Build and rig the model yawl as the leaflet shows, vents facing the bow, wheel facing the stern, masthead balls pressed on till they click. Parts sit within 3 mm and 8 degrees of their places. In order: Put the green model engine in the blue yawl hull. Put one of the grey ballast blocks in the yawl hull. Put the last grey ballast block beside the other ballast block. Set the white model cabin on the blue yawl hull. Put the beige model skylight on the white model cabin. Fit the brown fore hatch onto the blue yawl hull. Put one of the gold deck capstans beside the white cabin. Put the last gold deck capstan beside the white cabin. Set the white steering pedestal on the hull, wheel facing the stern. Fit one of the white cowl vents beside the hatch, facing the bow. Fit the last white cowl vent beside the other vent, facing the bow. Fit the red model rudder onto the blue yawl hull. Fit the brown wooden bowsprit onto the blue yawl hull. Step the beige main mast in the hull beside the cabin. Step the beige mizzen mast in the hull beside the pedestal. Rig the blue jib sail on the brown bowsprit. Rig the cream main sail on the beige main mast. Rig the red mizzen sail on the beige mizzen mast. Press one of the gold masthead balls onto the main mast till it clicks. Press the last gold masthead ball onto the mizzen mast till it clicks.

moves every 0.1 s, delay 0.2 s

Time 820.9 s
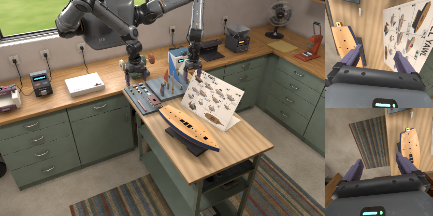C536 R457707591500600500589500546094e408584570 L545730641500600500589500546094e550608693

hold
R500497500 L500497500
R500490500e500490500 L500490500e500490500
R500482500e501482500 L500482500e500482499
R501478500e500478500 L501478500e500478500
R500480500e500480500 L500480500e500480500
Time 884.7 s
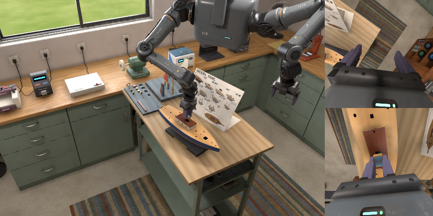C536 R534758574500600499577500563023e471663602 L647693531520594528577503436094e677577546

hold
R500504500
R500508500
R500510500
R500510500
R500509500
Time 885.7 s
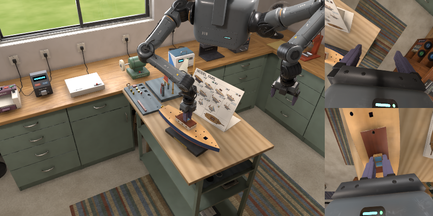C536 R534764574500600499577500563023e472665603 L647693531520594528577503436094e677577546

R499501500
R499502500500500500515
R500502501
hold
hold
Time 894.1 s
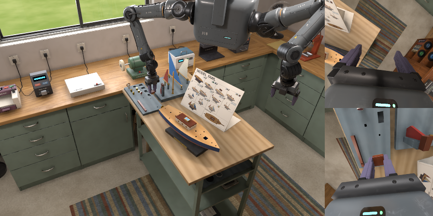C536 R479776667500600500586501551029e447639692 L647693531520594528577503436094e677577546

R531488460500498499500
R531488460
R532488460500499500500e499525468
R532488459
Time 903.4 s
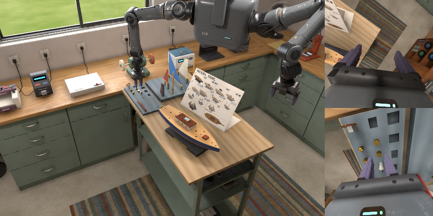C536 R448788705500600500589500546032e448644692 L647693531520594528577503436094e677577546

R500512500
R500519499
R500523499
R501520500
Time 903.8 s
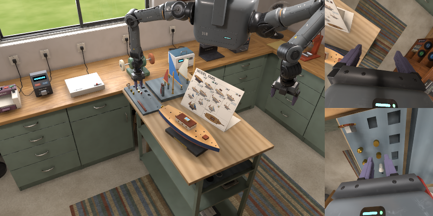C536 R448792705500600500589500546032e448647691 L647693531520594528577503436094e677577546

R500513500
R499506500
hold
hold
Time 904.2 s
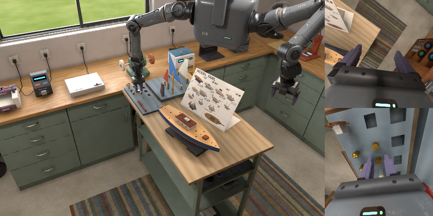C536 R448799705500600500589500546032e450655688 L647693531520594528577503436094e677577546

R500500500500500500468
hold
hold
hold
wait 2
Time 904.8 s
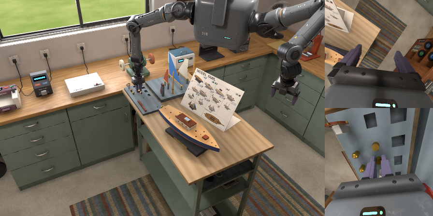C536 R448800705500600500589500546018e450656688 L647693531520594528577503436094e677577546

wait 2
R500494500
R500486500
R500476500
R502470498
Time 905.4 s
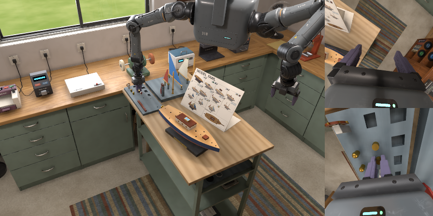C536 R448799705500600500589500546014e450655688 L647693531520594528577503436094e677577546

R512473484
R525480469500499499500
R532485460500497499500
R532486460500497500500
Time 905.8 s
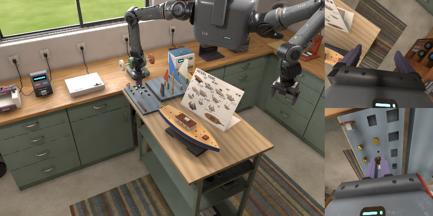C536 R450787702499600500589500546014e448642693 L647693531520594529577503436094e677577546

R532486460499498500500
R532485460500498500500
R532485461500497500500
R532484460500497500500
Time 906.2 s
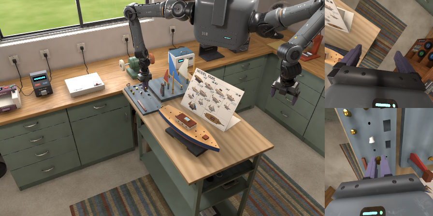C536 R463781686500600500587500549014e447637694 L647693531520594529577503436094e677577546

R532484461500497499500
R531483460500497500500
R531484461500497500500e496511484
R532485460500497500500
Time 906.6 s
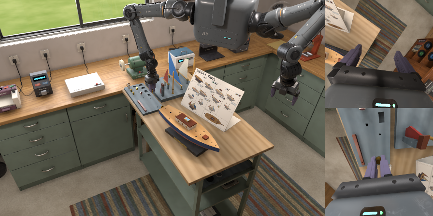C536 R478773667500600500584500554014e446638692 L647693531520594528577503436094e677577546

R531486459500497500500
R532488460500496500500
R531491459500496500500
R532494458500497500500e501532451
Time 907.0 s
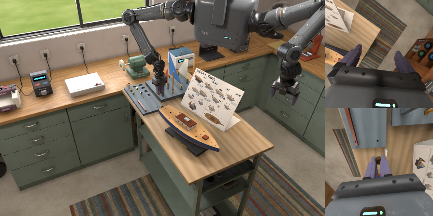C536 R492766649500600500582501557014e445644683 L647693531520594529577503436094e677577546

R532496457501497500500
R531499457501496500500
R531501458
R531503459
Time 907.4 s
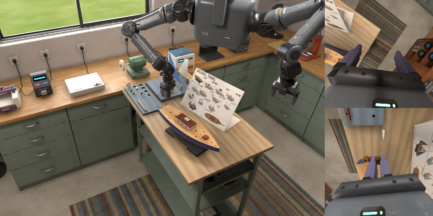C536 R506763630500600499578501562014e445658663 L647693531520594528577503436094e677577546

R529504460e522521450
R525504465e522516458
R518504476e516510472
R511504486
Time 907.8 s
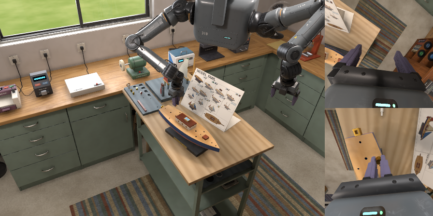C536 R518764614500600500577500564014e454670640 L647693531520594528577503436094e677577546

R504503494
R502501498
hold
hold
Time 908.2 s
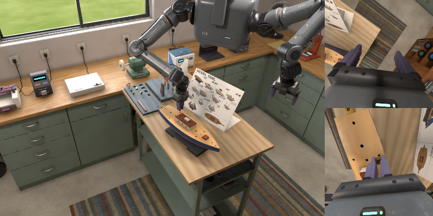C536 R524766604500600500577500564014e459673631 L647693531520594528577503436094e677577546

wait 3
R500505500
R499509500
R500510501
R500508500
